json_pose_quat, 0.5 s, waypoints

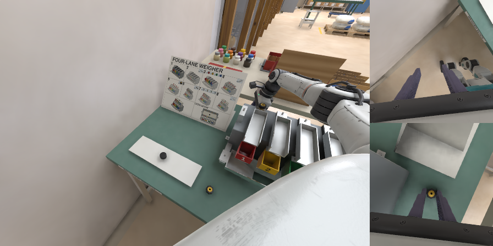R 494 -607 803, 15 17 -97, 75 -67 0, 29. L 319 335 1091, 0 0 -100, 1 -100 0, 61. Base. Head -27 46. Camera 141 -37 1358, 61 -32 -72, -46 -89 0
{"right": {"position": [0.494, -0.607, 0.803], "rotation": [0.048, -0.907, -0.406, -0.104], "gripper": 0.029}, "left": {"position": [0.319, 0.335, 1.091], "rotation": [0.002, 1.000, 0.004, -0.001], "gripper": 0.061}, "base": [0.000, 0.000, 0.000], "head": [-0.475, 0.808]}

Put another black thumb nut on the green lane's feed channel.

{"right": {"position": [0.494, -0.607, 0.824], "rotation": [0.047, -0.907, -0.406, -0.105], "gripper": 0.023}, "left": {"position": [0.320, 0.335, 1.091]}}
